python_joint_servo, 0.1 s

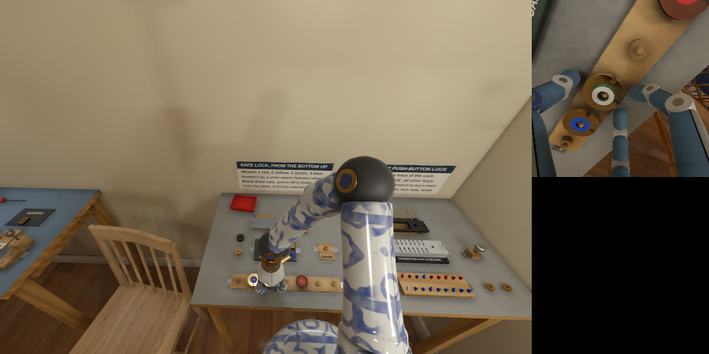R joints 6 43 37 130 -64 27 -103, 363 150 24, 0 -1 -100, -99 -11 0, 50, tips 0 -58 147, 18 10 147, -18 10 146. Torso joints 570. Base. Camera 25 154 805, 77 3 -64, 4 -100 0
arm.servo_j([0.109, 0.754, 0.641, 2.275, -1.117, 0.478, -1.789])
arm.gripper.move(0.050)
arm.move_thumb(0.000, -0.058, 0.147)
arm.move_index(0.018, 0.010, 0.147)
arm.move_middle(-0.018, 0.010, 0.146)
torso.move(0.570)
base.move(0.000, 0.000, 0.000)

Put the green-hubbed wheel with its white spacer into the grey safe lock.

arm.servo_j([0.108, 0.753, 0.640, 2.276, -1.118, 0.477, -1.789])
arm.gripper.move(0.048)
arm.move_thumb(0.000, -0.054, 0.147)
arm.move_index(0.016, 0.009, 0.147)
arm.move_middle(-0.016, 0.009, 0.147)
